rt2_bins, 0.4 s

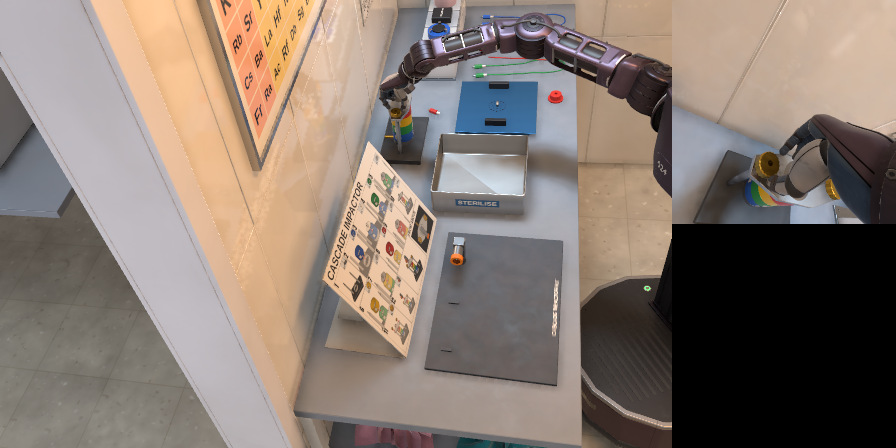R 534 -591 914, 0 1 -100, 66 -75 -1, 18, tips 10 17 104, 12 58 105, 5 37 62, -9 34 55, -18 33 50. Base. Camera 987 879 2142, -10 -68 -73, -94 31 -15

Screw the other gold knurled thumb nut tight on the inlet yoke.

0 128 128 128 128 128 128 199 129 128 129 128 128 128 128 128 128 128 128 128 128 128 128 128 128 128
